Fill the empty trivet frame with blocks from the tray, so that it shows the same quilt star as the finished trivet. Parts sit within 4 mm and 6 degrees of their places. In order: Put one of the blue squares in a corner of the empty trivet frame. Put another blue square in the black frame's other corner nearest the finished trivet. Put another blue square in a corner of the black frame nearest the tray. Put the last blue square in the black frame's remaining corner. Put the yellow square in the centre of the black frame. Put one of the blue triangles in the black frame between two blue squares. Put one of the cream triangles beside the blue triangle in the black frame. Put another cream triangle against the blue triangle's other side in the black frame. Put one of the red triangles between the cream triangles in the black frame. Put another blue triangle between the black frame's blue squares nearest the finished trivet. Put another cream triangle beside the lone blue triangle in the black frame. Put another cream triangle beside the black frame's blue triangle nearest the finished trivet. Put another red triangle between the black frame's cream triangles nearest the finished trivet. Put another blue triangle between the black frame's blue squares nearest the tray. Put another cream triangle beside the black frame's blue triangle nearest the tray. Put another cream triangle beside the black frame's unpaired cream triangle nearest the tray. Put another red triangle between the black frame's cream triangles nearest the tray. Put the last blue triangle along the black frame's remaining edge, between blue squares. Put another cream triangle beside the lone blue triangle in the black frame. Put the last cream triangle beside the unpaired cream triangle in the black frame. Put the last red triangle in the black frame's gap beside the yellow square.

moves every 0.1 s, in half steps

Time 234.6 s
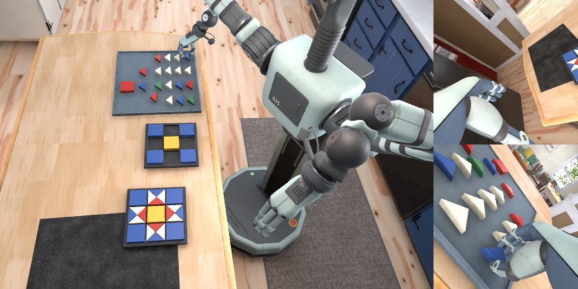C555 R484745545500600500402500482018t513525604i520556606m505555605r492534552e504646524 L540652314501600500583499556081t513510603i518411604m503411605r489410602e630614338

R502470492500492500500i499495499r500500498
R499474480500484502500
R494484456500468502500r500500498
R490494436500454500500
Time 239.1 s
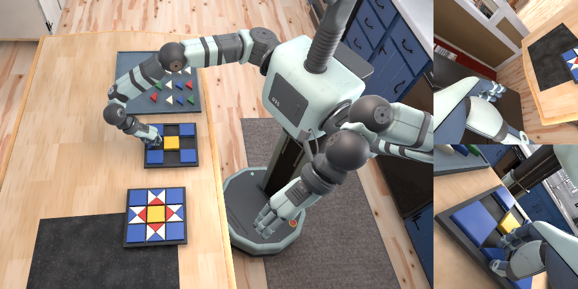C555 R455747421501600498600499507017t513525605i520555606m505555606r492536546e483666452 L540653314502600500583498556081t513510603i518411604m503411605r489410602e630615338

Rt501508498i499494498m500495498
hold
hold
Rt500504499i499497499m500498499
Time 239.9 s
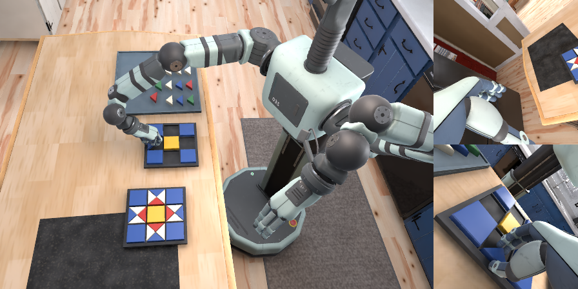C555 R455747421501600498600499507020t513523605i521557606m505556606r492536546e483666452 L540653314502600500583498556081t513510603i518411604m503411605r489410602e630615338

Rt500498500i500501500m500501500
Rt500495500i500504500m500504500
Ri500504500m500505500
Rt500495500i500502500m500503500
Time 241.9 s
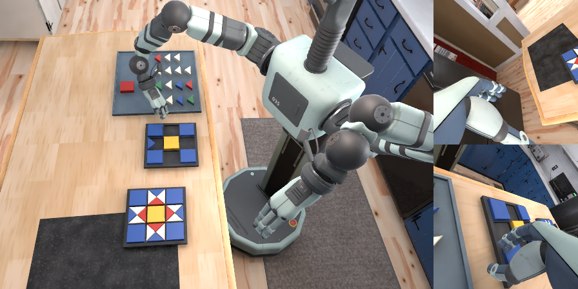C555 R462742455500600500557500418028t513519604i520560606m506560606r492534555e485642467 L540652314502600500583498556081t513510603i518411604m503411605r489410602e630615338

R521500589502574498500
R521500589500574498500
R523500589500574500500
R521500589502574500500
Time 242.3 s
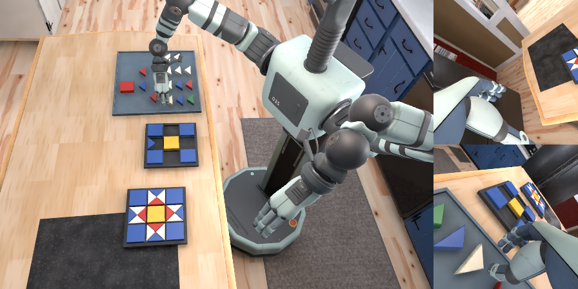C555 R466742474501600500506500400028t513519604i520560606m506560606r492534555e488637483 L540652314502600500583498556081t513510603i518411604m503411605r489410602e630615338

R521500589502574500500
R521500589500574500500
R521500587500574500500
R521500589502574500500
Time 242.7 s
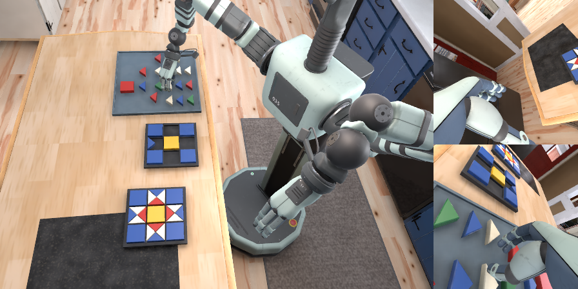C555 R469742492501600500452501412028t513519604i520560606m506560606r492534555e492635497 L540652314502600500583499556081t513510603i518411604m503411605r489410602e630614338

R521500589502574500500
R521500589500574500500
R523500589500574500500
R521502583500568500500
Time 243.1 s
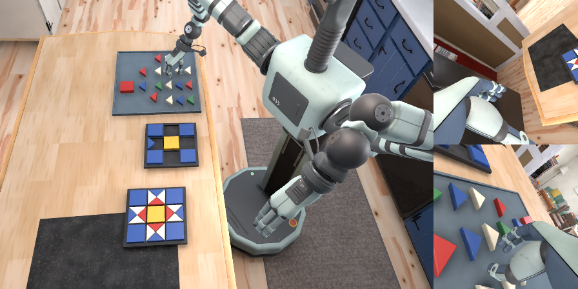C555 R473742508501600500417501444028t513519604i520560606m506560606r492534555e497635507 L540652314501600500583499556081t513510603i518411604m503411605r489410602e630614338

R519502573500562500500
R516504557500548500500
R513506540502532500500
R509506524502518500500
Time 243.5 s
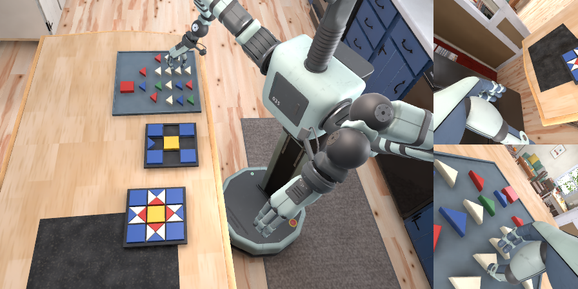C555 R475743521501600500402501479028t513519604i520560606m506560606r492534555e499636511 L540652314501600500583499556081t513510603i518411604m503411605r489410602e630614338

hold
R506502504500502500500
hold
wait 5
R506498502
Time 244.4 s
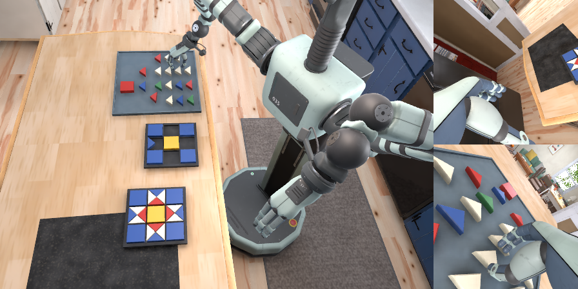C555 R475743522501600500402501481028t513519604i520560606m506560606r492534555e499636511 L540652314501600500583499556081t513510603i518411604m503411605r489410602e630614338

hold
R506500502
hold
R506502502
R506508502
R506514500498502502500
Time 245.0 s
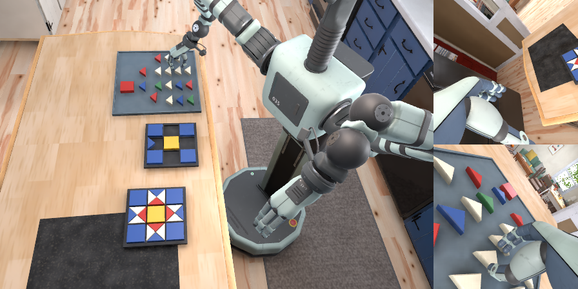C555 R476744521501600500402501481028t513519604i520560606m506560606r492534555e499636511 L540652314501600500583499556081t513510603i518411604m503411605r489410602e630614338

R506518502
R504518502
R504516502
R506514502
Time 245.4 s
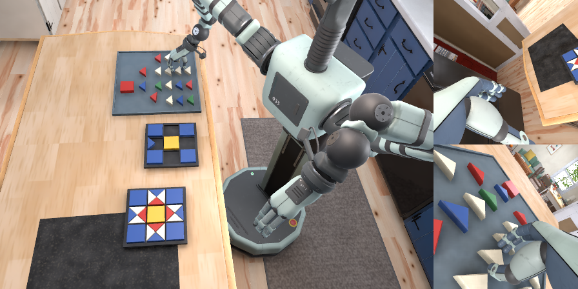C555 R476747521500600500402500481028t513519604i520560606m506560606r492534555e499639513 L540652314501600500583499556081t513510603i518411604m503411605r489410602e630614338

R506510502
hold
hold
hold
Rt500502500i500497500m500497500
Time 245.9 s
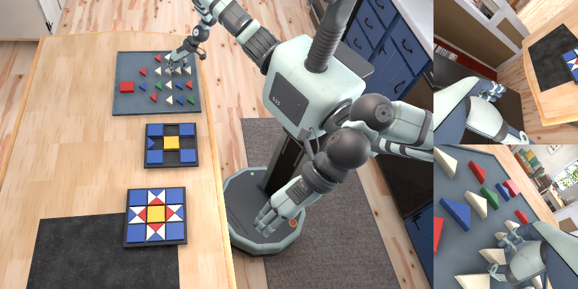C555 R476748521500600500402500481028t513519604i520560606m505559606r492534555e499640514 L540652314501600500583499556081t513510603i518411604m503411605r489410602e630614338

Rt500505500i500494500m500494500
Ri500494500
Rt500505500i500493500m500494500
Rt500502499i500498499m500498499
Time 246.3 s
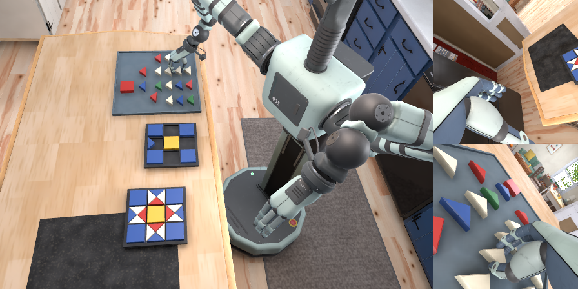C555 R476748521500600500402500481020t513522605i520554606m506554606r492534555e499640514 L540652314501600500583499556081t513510603i518411604m503411605r489410602e630614338

Rt500506498i500497498m500497498r500500499
R506500502t501510497i499496498m500496497r500500497
R506494502m500497499
R504486502m500496499
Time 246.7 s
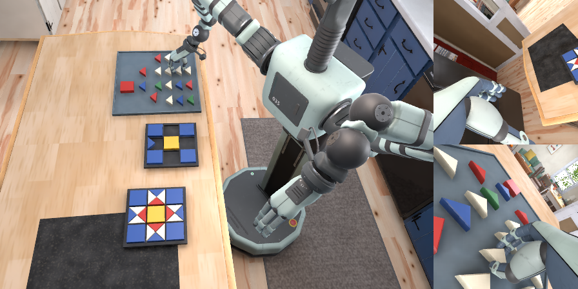C555 R476748521500600500402500481018t513523604i520554605m506554605r492534553e499640513 L540652314501600500583499556081t513510603i518411604m503411605r489410602e630614338

R504476502r500500498
R506470500500498500500t500508498r500500498
R504472488500494500500
R501476474500488500500r500500498
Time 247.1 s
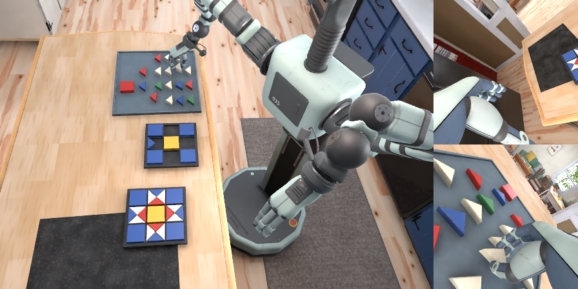C555 R476743521500600500402500480018t513523604i520554605m506554605r492534551e499635510 L540652314501600500583499556081t513510603i518411604m503411605r489410602e630614338

R496486450500476500500
R493494426500466500500
R489500404500458500500r500501498
R486500392500452500500
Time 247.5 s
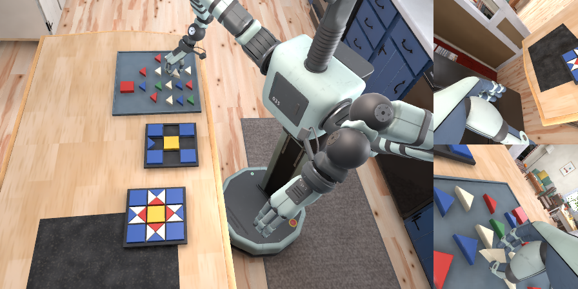C555 R473740505500600500409500458018t513523604i520554605m506554605r492534549e497632504 L540652314501600500583499556081t513510603i518411604m503411605r489410602e630614338

R486500388500448500500
R486500384500446500500
R486500384500448500500t501508498r500501499
R486500386500448500500
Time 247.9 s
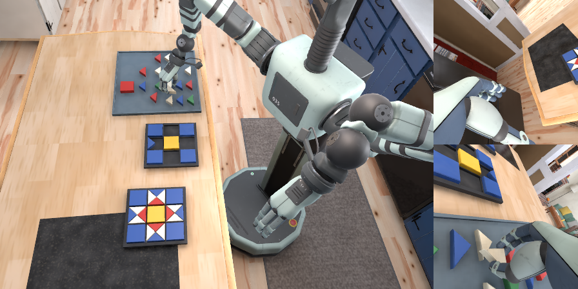C555 R468741481500600501431501427018t513523604i520554605m506554605r492535548e494629491 L540652314502600500583499556081t513510603i518411604m503411605r489410602e630614338

R486500386498448500500
R486500386498448500500
R486500388500448500500
R484500388500448500500
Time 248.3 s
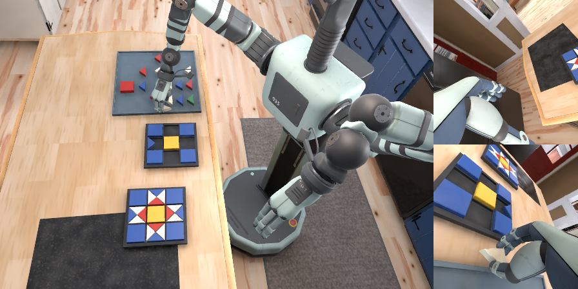C555 R464741456500600500463500407018t513523604i520554605m506554605r492536547e491629476 L540652314502600500583499556081t513510603i518411604m503411605r489410602e630614338

R486500388500448500500
R486500392500450500500
R489502406500458500500
R491504428498466500500
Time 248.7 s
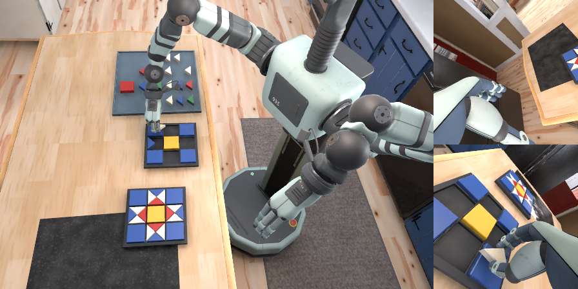C555 R460741433501600501498501400018t513523604i520554605m506554605r492536547e491632462 L540652314502600500583498556081t513510603i518411604m503411605r489410602e630614338

R496506454498478500500
R499506478500488502500
R502506494500494502500
hold
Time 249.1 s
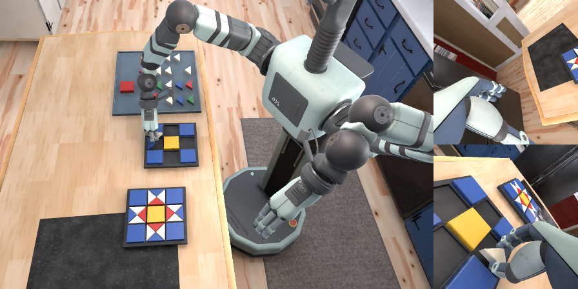C555 R459742426500600501509501400018t513523604i520554605m506554605r492536547e490634458 L540652314502600500583498556081t513510603i518411604m503411605r489410602e630615338

hold
R504502504
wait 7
R506504504
R506506504
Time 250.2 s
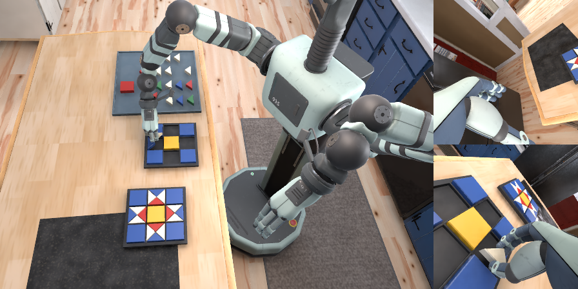C555 R459742426500600500509500400018t513523604i520554605m506554605r492536547e490635458 L540652314502600500583498556081t513510603i518411604m503411605r489410602e630614338

R506510504500500500500
R504512502
R504512502
R504510502
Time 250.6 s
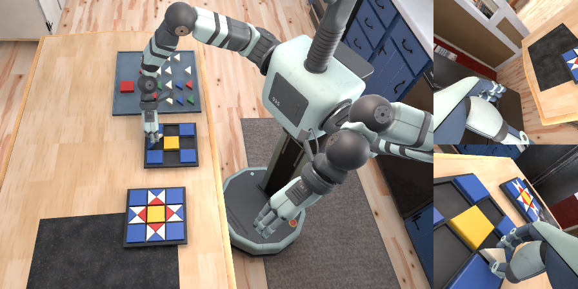C555 R459744426500600500509500400018t513523604i520554605m506554605r492536547e489636458 L540652314502600500583498556081t513510603i518411604m503411605r489410602e630614338

R504506502
R504504502
R504502502
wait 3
Rt501504499i500498499m500498499
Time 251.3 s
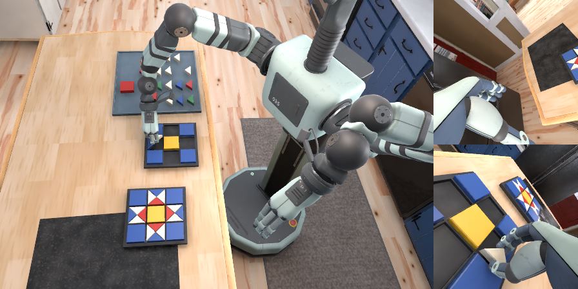C555 R459745425500600500509500400018t513523604i520554605m506554605r492536547e489637457 L540652314502600500583498556081t513510603i518411604m503411605r489410602e630615338

Rt499500500i500499500m500499500
Rt500499500i500501500m500501500
hold
Rt500499500i500502500m500502500
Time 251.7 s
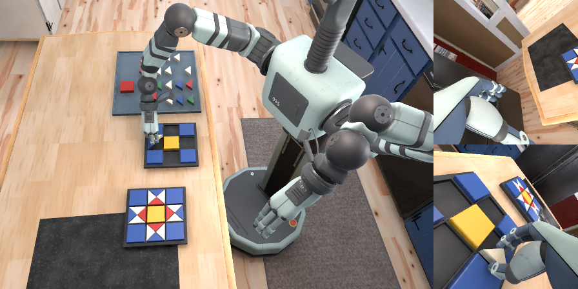C555 R459745425500600500509500400021t513521604i520555605m506554605r492536547e489637457 L540652314502600500583498556081t513510603i518411604m503411605r489410602e630615338

Rm500502500
Rt500498500i500503500m500503500
Rt500498500m500503500
Ri500501500m500502500
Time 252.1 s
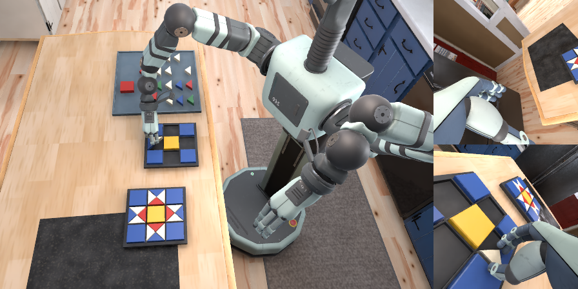C555 R459745425500600500509500400025t513520604i520558605m506558605r492536547e489637457 L540652314502600500583498556081t513510603i518411604m503411605r489410602e630615338

hold
R504500504
R504496504
R504492504i500501500m500501500r500499502
R506488504t500501500r500499504
